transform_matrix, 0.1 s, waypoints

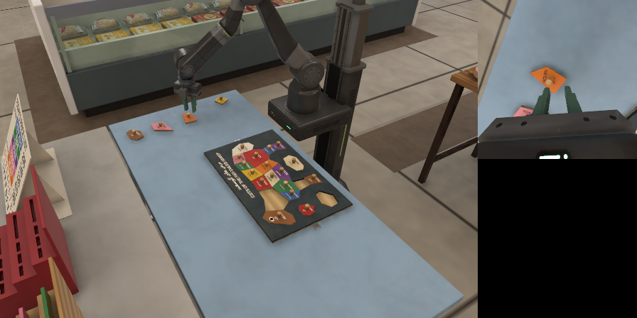R 534 -177 68, -1 1 -100, -61 79 1, 28. Base. Camera 1014 1163 945, -36 -68 -64, -88 48 -1
matrix: -0.793 -0.610 -0.006 0.534 -0.610 0.793 0.005 -0.177 0.001 0.008 -1.000 0.068; gripper: 0.028
base: 0.000 0.000 0.000

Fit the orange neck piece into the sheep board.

matrix: -0.793 -0.609 -0.005 0.536 -0.609 0.793 0.001 -0.190 0.004 0.004 -1.000 0.062
base: 0.000 -0.001 0.000
